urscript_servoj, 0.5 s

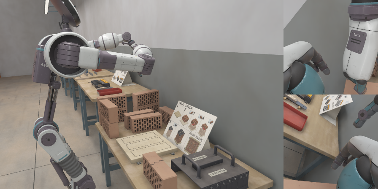R joints 93 -1 -75 72 63 -64 1, 741 337 429, 13 -5 -99, 38 92 1, 51, tips 22 9 153, 22 107 155, 8 54 93. L joints 105 62 -78 84 100 -65 -31, 790 413 532, 9 8 -99, -67 75 0, 51, tips 22 -9 153, 22 -107 155, 8 -54 93. Torso joints 525. Base. Camera -209 -1404 752, 47 85 -25, 87 -49 -5
servoj([1.6279, -0.0252, -1.3003, 1.2575, 1.1073, -1.1099, 0.0225]) # right
rq_move(145) # right
set_thumb([0.022, 0.009, 0.153]) # right
set_index([0.022, 0.107, 0.155]) # right
set_middle([0.008, 0.054, 0.093]) # right
servoj([1.8262, 1.0896, -1.3661, 1.4621, 1.7522, -1.1279, -0.5420]) # left
rq_move(146) # left
set_thumb([0.022, -0.009, 0.153]) # left
set_index([0.022, -0.107, 0.155]) # left
set_middle([0.008, -0.054, 0.093]) # left
set_torso([0.525])
set_base([0.000, 0.000, 0.0000])

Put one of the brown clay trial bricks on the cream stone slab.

servoj([1.6221, -0.0273, -1.3608, 1.2159, 1.1977, -1.0208, -0.1322]) # right
set_middle([0.008, 0.055, 0.093]) # right
servoj([1.7691, 0.9818, -1.3687, 1.3221, 1.8266, -1.1041, -0.7893]) # left
set_torso([0.524])
